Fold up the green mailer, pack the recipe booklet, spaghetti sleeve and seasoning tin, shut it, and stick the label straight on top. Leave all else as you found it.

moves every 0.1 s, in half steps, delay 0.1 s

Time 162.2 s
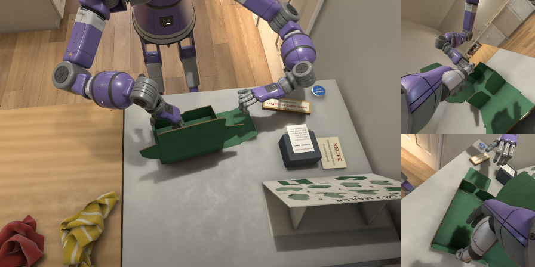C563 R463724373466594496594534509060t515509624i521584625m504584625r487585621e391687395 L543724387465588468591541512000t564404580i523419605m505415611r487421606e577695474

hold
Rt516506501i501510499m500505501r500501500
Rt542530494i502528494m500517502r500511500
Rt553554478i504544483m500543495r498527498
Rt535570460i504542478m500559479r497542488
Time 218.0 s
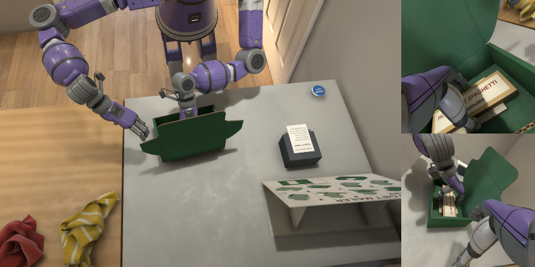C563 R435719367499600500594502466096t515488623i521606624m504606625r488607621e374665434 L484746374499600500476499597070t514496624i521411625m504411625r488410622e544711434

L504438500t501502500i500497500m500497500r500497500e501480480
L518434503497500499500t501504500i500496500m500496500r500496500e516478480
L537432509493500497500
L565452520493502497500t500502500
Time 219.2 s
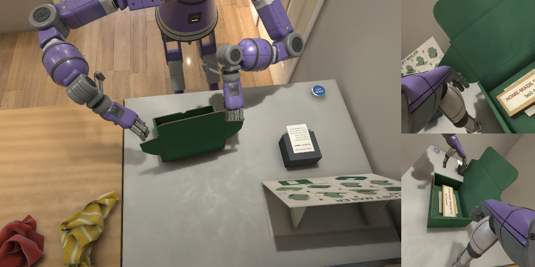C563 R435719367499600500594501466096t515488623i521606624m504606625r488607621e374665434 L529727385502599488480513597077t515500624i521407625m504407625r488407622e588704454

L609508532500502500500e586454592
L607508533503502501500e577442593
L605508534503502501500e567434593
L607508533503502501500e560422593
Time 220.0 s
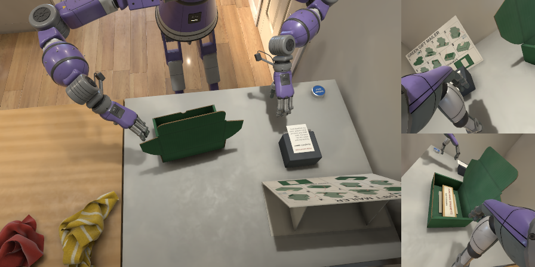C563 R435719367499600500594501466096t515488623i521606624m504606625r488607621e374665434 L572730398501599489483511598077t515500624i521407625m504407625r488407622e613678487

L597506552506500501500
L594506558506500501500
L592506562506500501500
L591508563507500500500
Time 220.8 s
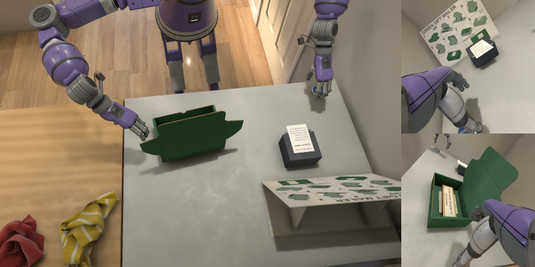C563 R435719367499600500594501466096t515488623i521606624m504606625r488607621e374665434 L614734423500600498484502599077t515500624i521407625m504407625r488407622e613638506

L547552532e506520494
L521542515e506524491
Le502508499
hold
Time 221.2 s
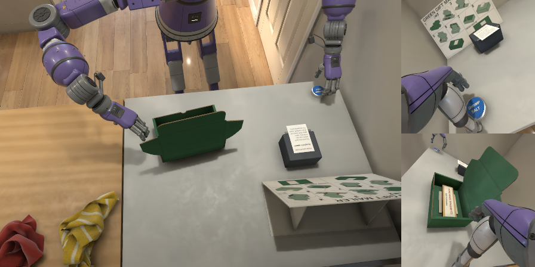C563 R436719367499600500594502466096t515488623i521606624m504606625r488607621e374665434 L623742429499600500484500599077t515500624i521407625m504407625r488407622e614641504

hold
hold
hold
L500532500
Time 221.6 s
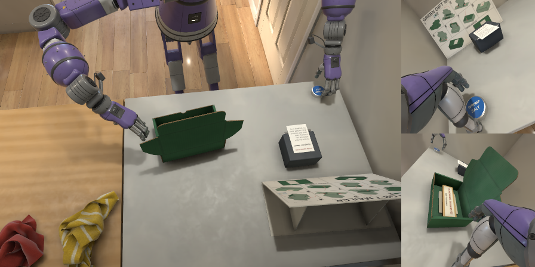C563 R435719367499600500594502466096t515488623i521606624m504606625r488607621e374665434 L623742429499600500484500599077t515500624i521407625m504407625r488407622e614641505

L502560499
L502560499
L502538499
L500516500
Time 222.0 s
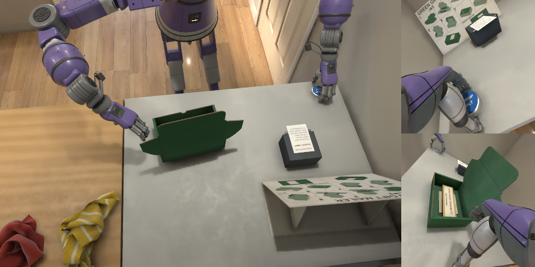C563 R436719367499600500594502466096t515488623i521606624m504606625r488607621e374665434 L623752429499600500484500599077t515500624i521407625m504407625r488407622e615651504

L500504500
hold
Lt500497500i500504500m500503500r500502500
Lt500491500i500509500m500509500r500508500
Lt500488500i500513500m500512500r500512500
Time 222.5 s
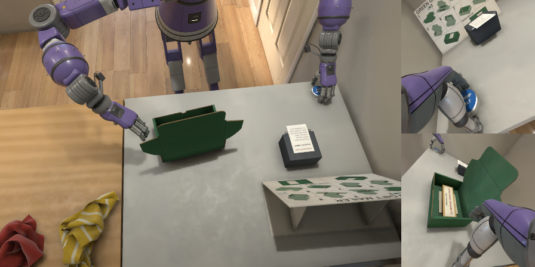C563 R435719367499600500594502466096t515488623i521606624m504606625r488607621e374665434 L623753429499600500484500599076t515499624i521408625m504408625r488407622e615651504

Lt500488500i500513500m500512500r500512500
Lt500489500i500505500m500510500r500511500
Lt500502500m500505500r500505500
Lt500498500i500502500m500500499r500504500
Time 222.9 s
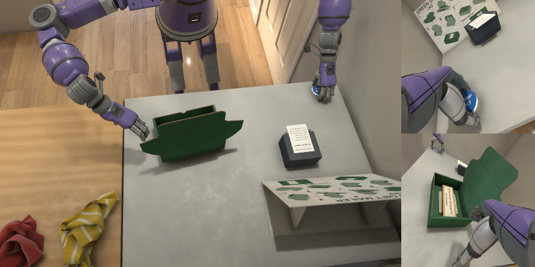C563 R435719367499600500594502466096t515488623i521606624m504606625r488607621e374665434 L623753429499600500484500599052t515488625i521421625m504421625r488421622e615651504

Lt500490499i500506499m500501499
Lt501482498i500509499m500503499
Lt501483498i500509499
Lt501482498i500511499m500507500r500503500
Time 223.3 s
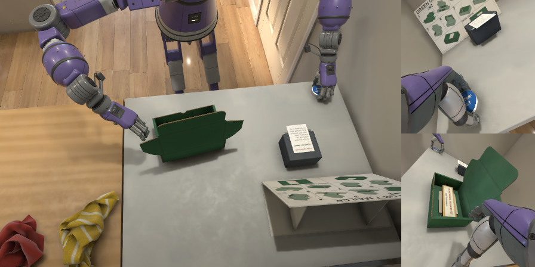C563 R435719367499600500594502466096t515488623i521606624m504606625r488607621e374665434 L623753429499600500484500599050t515486624i521422625m504420625r488425622e615651504

Li499512498m500508499
hold
Lr500503499
hold
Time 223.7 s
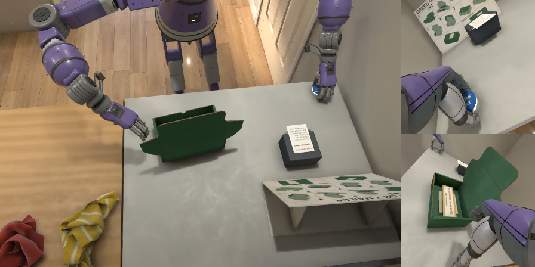C563 R435719367499600500594502466096t515488623i521606624m504606625r488607621e374665434 L623753429499600500484500599049t516486625i521423625m503421625r488428622e615651504

L500492500
L499456498
L493420497
L470416486
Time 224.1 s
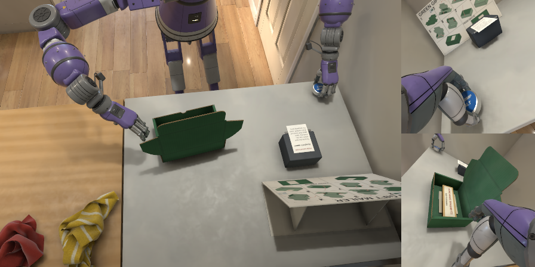C563 R436719367498600500594502466096t515488623i521606624m504606625r488607621e374665434 L622744429500600500484500599049t516487625i521423625m503422625r487428621e614644505

L443430475
L422454467
L407466460t500482497m501506499r500501500
L401476454
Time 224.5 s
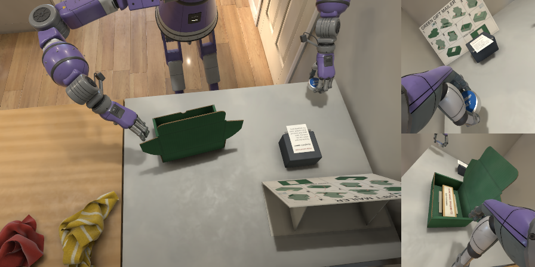C563 R435719367498600500594502466096t515488623i521606624m504606625r488607621e374665434 L607733422500600500484500599049t516487625i521423625m503422625r487428621e614642507

L401482450
L403490446
L403494446
L402494447
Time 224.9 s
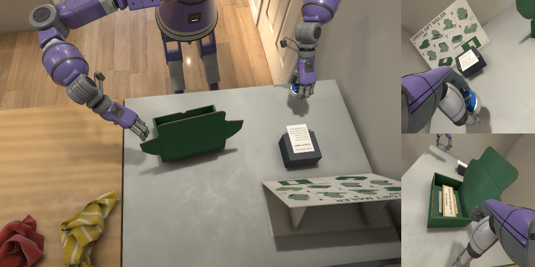C563 R435719367498600500594502466096t515488623i521606624m504606625r488607621e374665434 L589731413500600500484500599049t516487625i521423625m504422625r487428622e616653502

L404494450
L398494452
L398494456
L396494457e458592401
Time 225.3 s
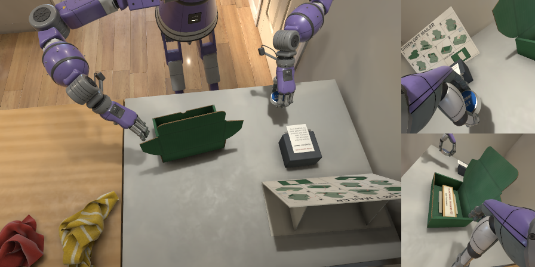C563 R435719367498600500594502466096t515488623i521606624m504606625r488607621e374665434 L565729402499600500484500599049t516487625i521423625m504422625r487428622e611683483

L397494459t499482497i500510499e448576398
L396494460e437568395
L396494460e428558399
L396494460e423548402
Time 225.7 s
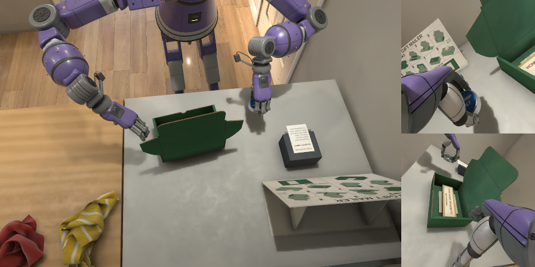C563 R435719367498600500594502466096t515488623i521606624m504606625r488607621e374665434 L543728393499600500484500599049t515487624i521423625m504421625r487428622e598698462

L397494462e418536410
L395498463e414528415
L396500464e412520423
L397500466e410514430
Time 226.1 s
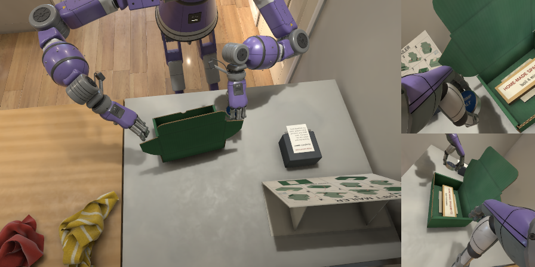C563 R435719367498600500594502466096t515488623i521606624m504606625r488607621e374665434 L523727387500600500484500599049t515487624i521423625m504421625r487428622e585703447

L394498464e406508435
L394500464e404502443
L397500466e405496452
L395498466e404490457
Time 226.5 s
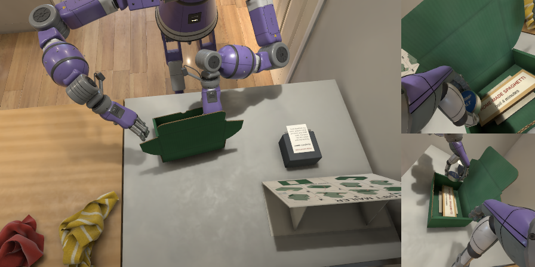C563 R435719367498600500594502466096t515488623i521606624m504606625r488607621e374665434 L498727378500600501484499599049t515487624i521423625m504421625r487428622e559704431

L404500469e412486464
L437500479
L478500492
Lt501482497
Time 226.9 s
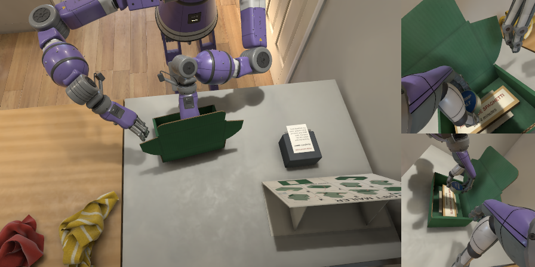C563 R435719367499600501594502466096t515488623i521606624m504606625r488607621e374665434 L484727374500600500484500599049t515487624i521423625m504421625r487428622e547702427

hold
hold
hold
L500530500
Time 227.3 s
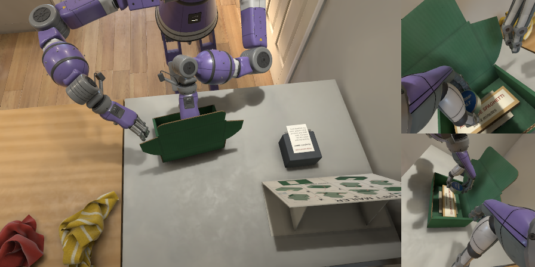C563 R435719367499600500594502466096t515488623i521606624m504606625r488607621e374665434 L484727374500600500484500599049t515486624i521423625m504421625r487428622e547703427

L500558500
L501572502
L500568500
L500550500
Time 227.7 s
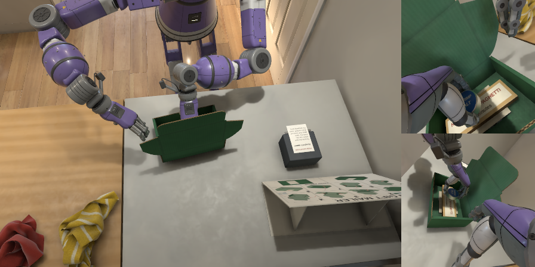C563 R435719367499600500594502466096t515488623i521606624m504606625r488607621e374665434 L484741374500600500484500599049t515486624i521423625m504421625r487428622e548708431

L500528500
L501510502
L501504502
hold
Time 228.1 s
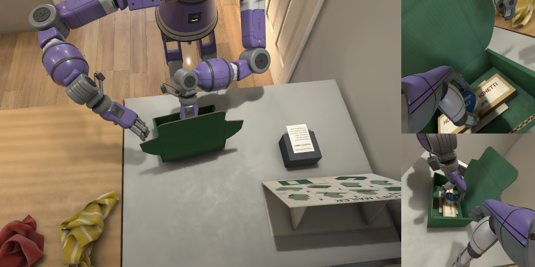C563 R435719367499600500594502466096t515488623i521606624m504606625r488607621e374665434 L484744374500600500484500599049t515486624i521423625m504421625r487428622e548709432

hold
L499500498t502477496i498513498m501508498r501502500
L499502498i499513498
Lt500492499i500504499m500503499r500501500
Lt499501500i501499500m500499500r499499500
Lt499501500i500498500m500498500r500498500
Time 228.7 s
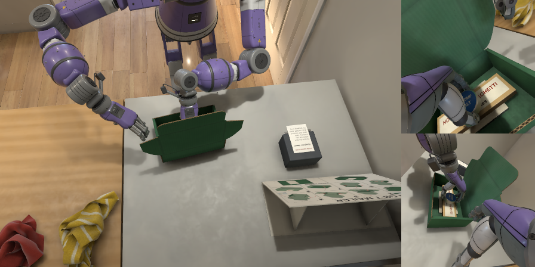C563 R435719367499600500594502466096t515488623i521606624m504606625r488607621e374665434 L484745374500600500484500599049t516487624i521423625m504421625r488428622e548709433

Lt499502500i500498500m500498500r500497500
Lt500502500i500498500m500498500r500497500
Lt500505500i500494500m500495500r500493500
Lt500506500i500492500m500493500r500486500
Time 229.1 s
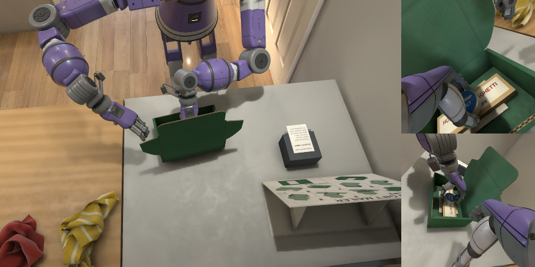C563 R435719367499600500594502466096t515488623i521606624m504606625r488607621e374665434 L484745374499600500484500599056t515490624i522420625m504418625r487425622e548709432

Lt500504500r500488500
hold
Rt500502501i500492502m500497500r500496500 L500494500
Rt500508501i500487501m500491500r500491500 L500462500e502484484
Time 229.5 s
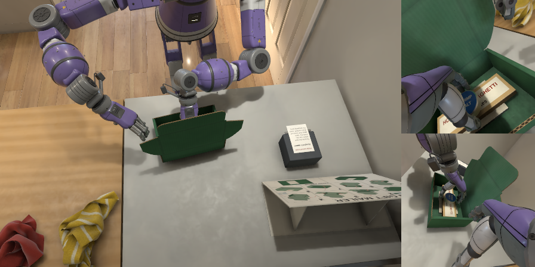C563 R435719367499600500594502466096t515488623i521605624m504606625r488607621e374665434 L484745374500600500484500599067t515494624i522413625m504412625r487412622e548709432

Rt500512501i500485501m500488500r500487500 L504426502500498500500t500496500i499503500m500503500r500502500e504474476
Rt500513501i500488500m500488500r500487500 L519414511497496507500t500490500i499509500m500508500r500508500e520480487
Ri500488500m500488500r500487500 L538420523494496513500t500487500i500512500m500512500r500512500e543492503
Ri500488500m500488500r500487500 L564446533494496516500t500488500i500512500m500512500r500512500e569506527
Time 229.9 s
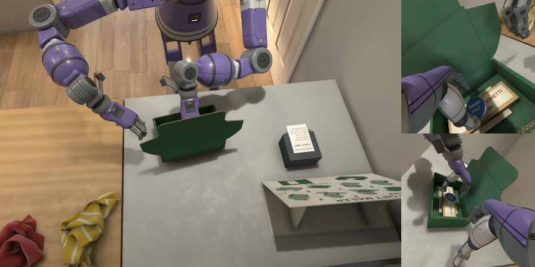C563 R435719366499600500594501466073t515502627i521587625m504592625r488591621e374665434 L487730376496600498483501598055t515488624i521419625m504417625r487417622e552705430

Rt500503498i500488500m500488500r500488500 L584472539494494516500t500490500i500512500m500512500r500512500e588516548
Rt500508499i500488500m500488500r500488500 L595490544492494517500t500491500i500505500m500507500r500506500e600518567
Rt500510500i500488500m500488500r500488500 L599498546491494515500t500498500i500505500m500505500r500506500e604514580
Rt500512500i500494500m500488500r500489500 L599498546493494514500t500497500i500503500m500503500e602504589
